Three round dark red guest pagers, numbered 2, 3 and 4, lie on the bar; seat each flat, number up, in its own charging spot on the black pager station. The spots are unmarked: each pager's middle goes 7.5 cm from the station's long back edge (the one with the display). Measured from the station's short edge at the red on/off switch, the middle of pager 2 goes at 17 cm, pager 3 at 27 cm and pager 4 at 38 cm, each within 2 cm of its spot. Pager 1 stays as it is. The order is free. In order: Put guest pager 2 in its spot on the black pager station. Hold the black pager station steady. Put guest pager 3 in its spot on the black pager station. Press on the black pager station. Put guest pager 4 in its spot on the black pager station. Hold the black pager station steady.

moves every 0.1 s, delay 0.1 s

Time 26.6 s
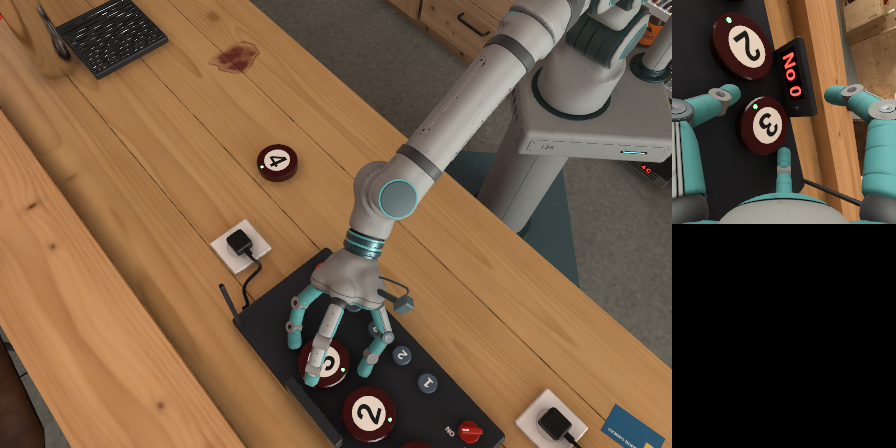C561 R496712305470557424409459506117t500429679i558533679m442534679e589623419

R499475531501504500500
R496482541501506500500
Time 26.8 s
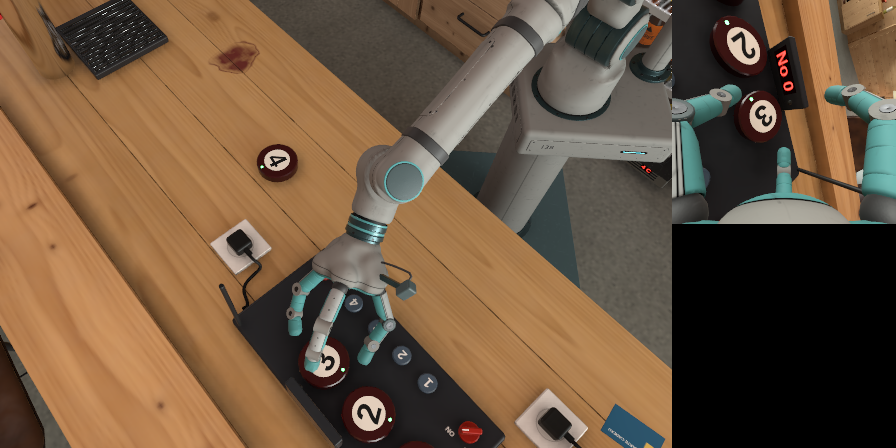C561 R496706311468557425409459508115t500431679i558533679m442534679e592619422

R492492548500507500500
R489500552500507500500e507485523
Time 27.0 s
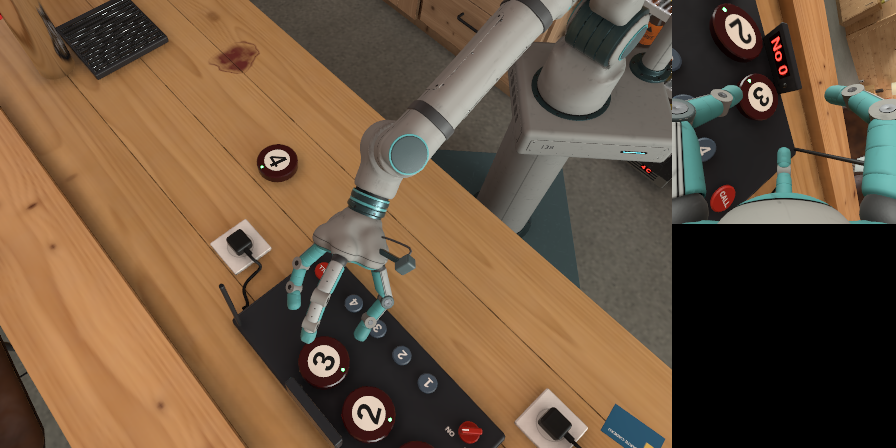C561 R495703320464557426410459512115t500432679i558533679m442534679e595614427

R488499552500507500500
R488501552501508500500
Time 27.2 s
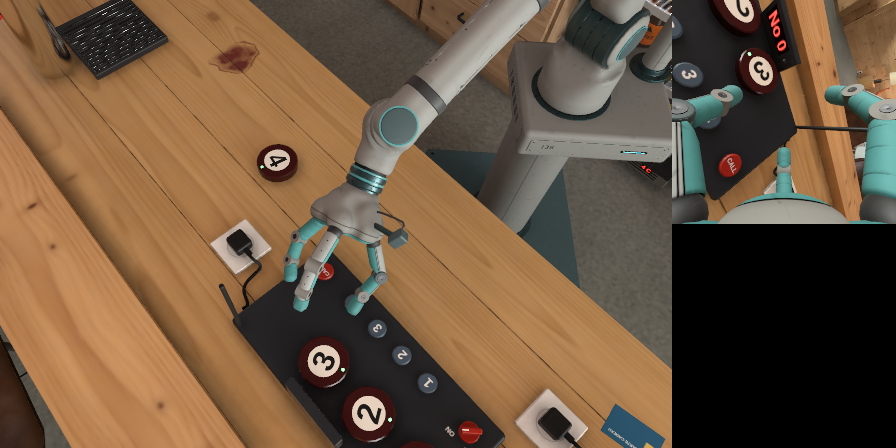C561 R492703332460557428411459517115t500432679i558533679m442534679e597611433

R488501552501508500500
R489502552500508499500
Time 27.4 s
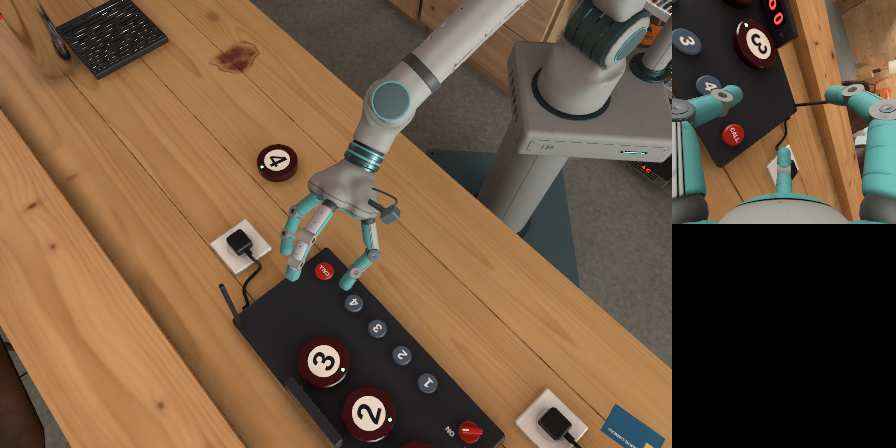C561 R489703343456557431412458522115t500432679i558533679m442534679e599609438

R489502552500507500500
R489503552501507500500
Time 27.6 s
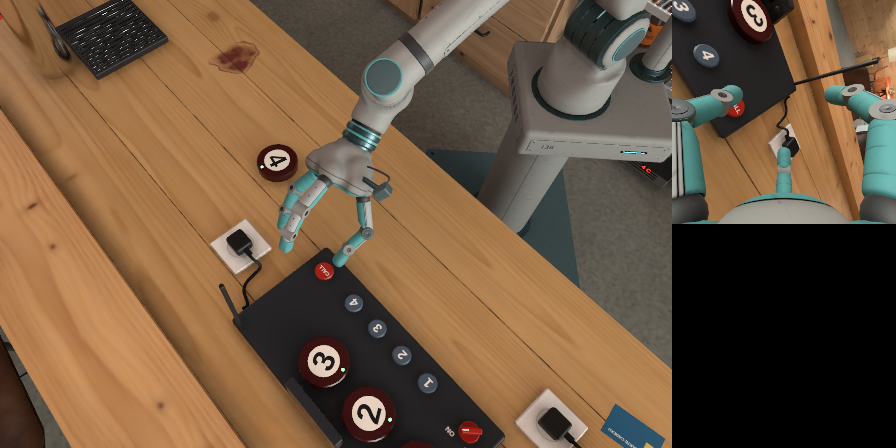C561 R487703355452557433413459527115t500432679i558533679m442534679e600608442

R489504552501508500500
R488505552500508500500
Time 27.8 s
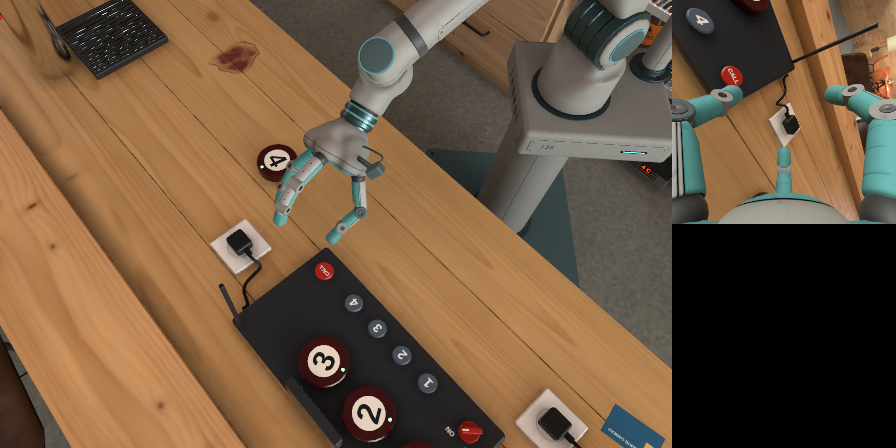C561 R484704367448557436415459532115t500432679i558533679m442534679e602607446

R489507552500508499500
R489506551500508500500
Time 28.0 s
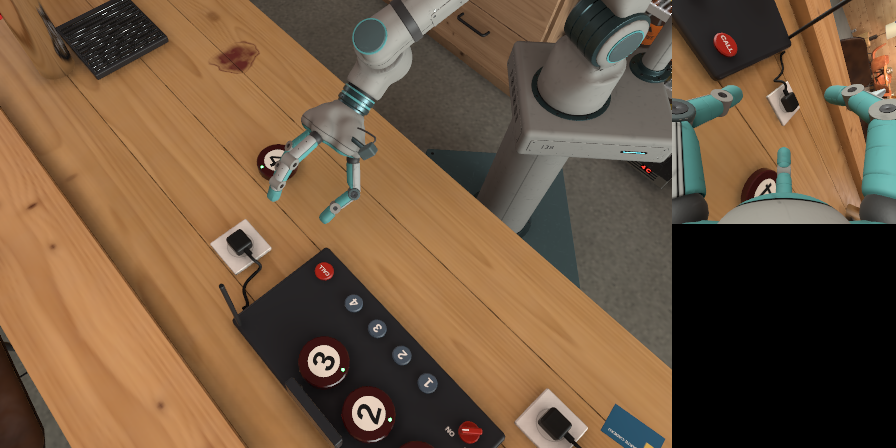C561 R481705379445557439417459537115t500432679i558533679m442534679e603607449

R489507551501508500500
R489508550501507500500
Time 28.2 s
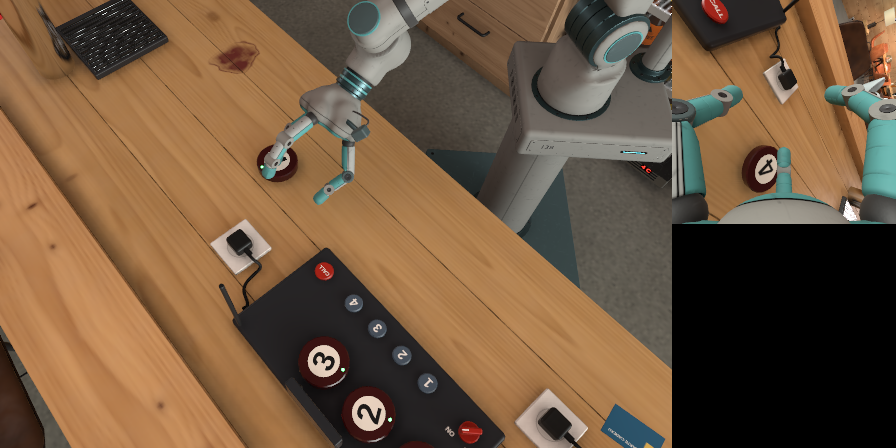C561 R479706390441557442419459542115t500432679i558533679m442534679e604607452

R490508547500507500500
R491506538500506500500
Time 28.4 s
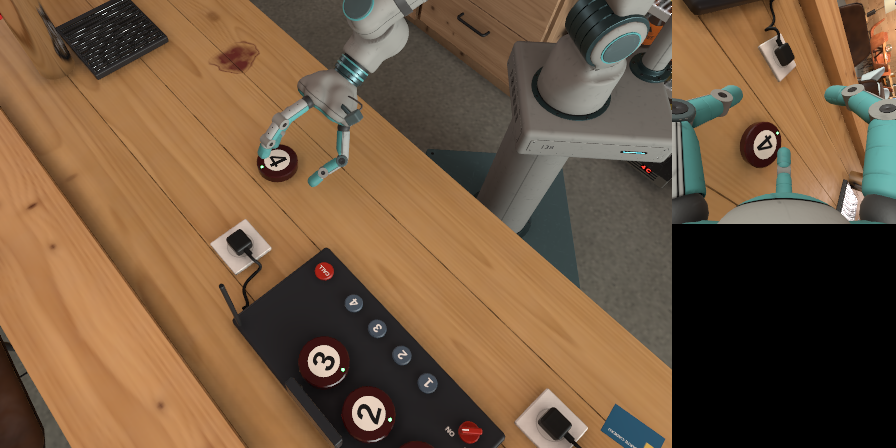C561 R476708401438557446421459546115t500432679i558533679m442534679e604607454

R493505529500505500500
R496503517
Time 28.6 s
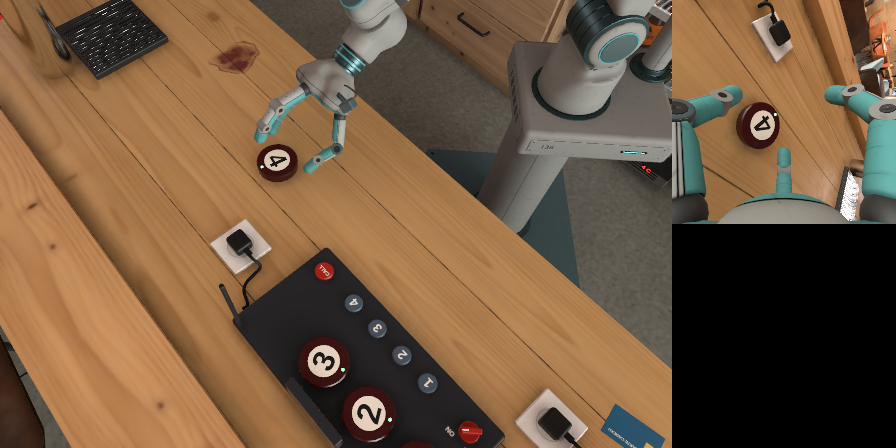C561 R475709407437557448423459549115t500432679i558533679m442534679e604607456

R499501506
R500500501501501500500
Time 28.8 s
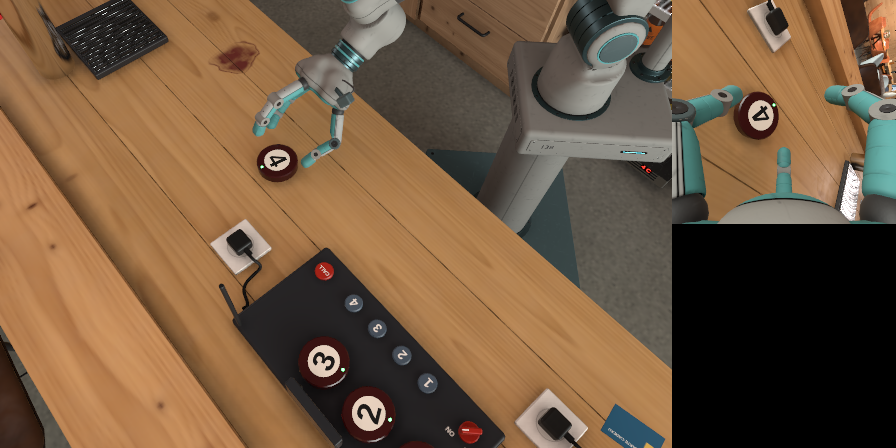C561 R473710412435557449424459550115t500432679i558533679m442534679e604608457

hold
hold
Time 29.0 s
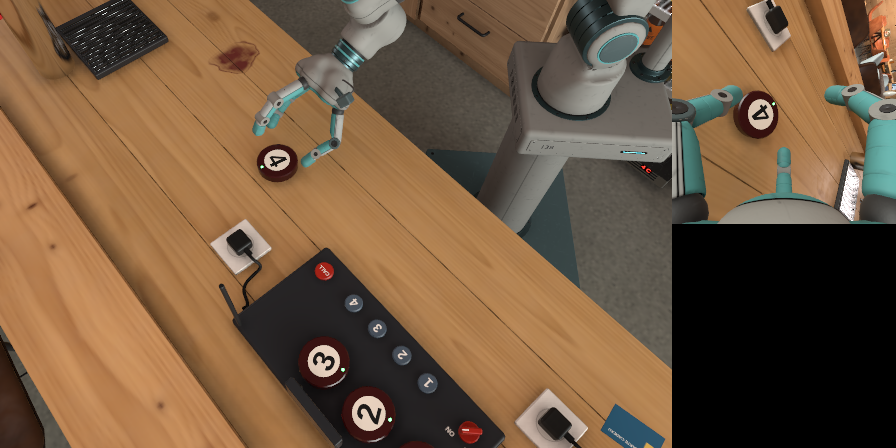C561 R473710412435557450424459551115t500432679i558533679m442534679e604608457

R495505496
R490512492
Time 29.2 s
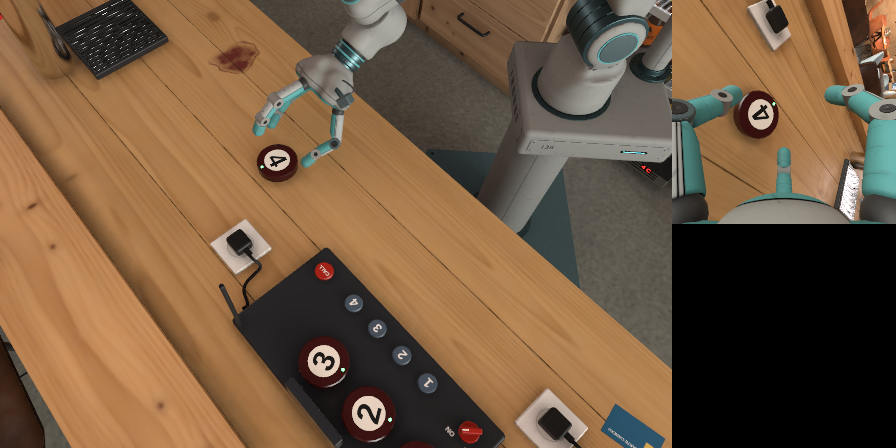C561 R473710412435557450424459551115t500432679i558533679m442534679e604608457

R489519491
R489519491t500506500i495497500m505497500
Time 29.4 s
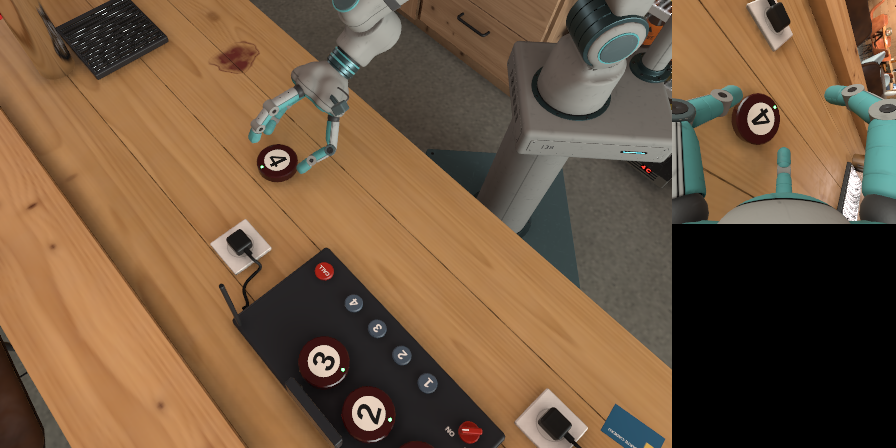C561 R471714410435557450424459551115t500432679i558533679m442534679e601609456

R492518494499500500500t500512500i489494500m510494500
R496514497t500512500m510494500
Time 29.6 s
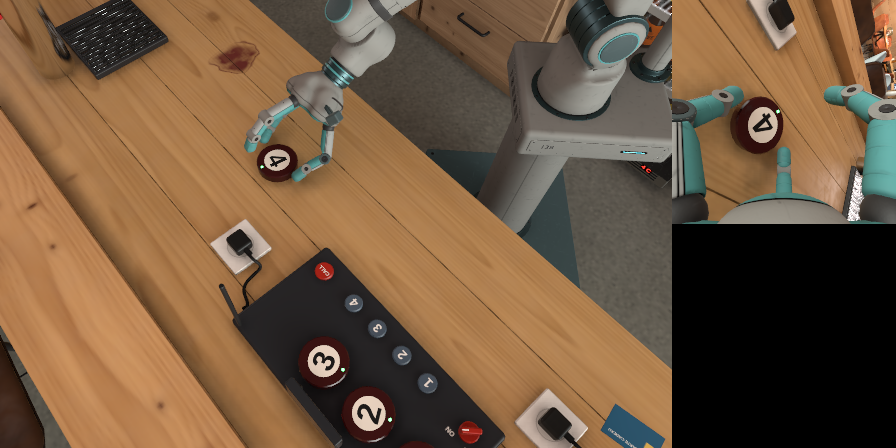C561 R468718408435557450424459551110t500435679i556532679m444532679e597612455

R499509499t500512500i490494500m510494500
R500504500t500501500i499500500m501500500
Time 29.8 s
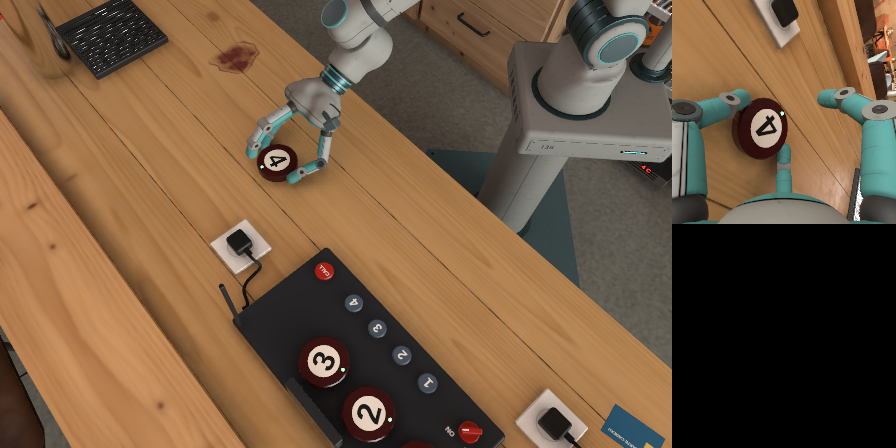C561 R468721407435557450424459551094t500443679i549528679m450529679e594614455

Rt500511497i486492496m515490496
R500502501t500524493i472484489m531479488
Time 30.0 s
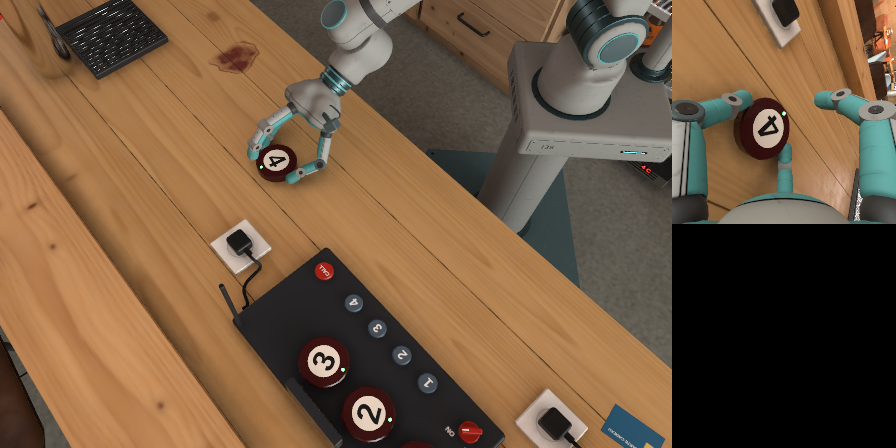C561 R468722407435557449424459551091t500444679i546527679m452530679e594614455

R500502500t500534488i462478482m540473481
Rt500532489i473484487m536471482
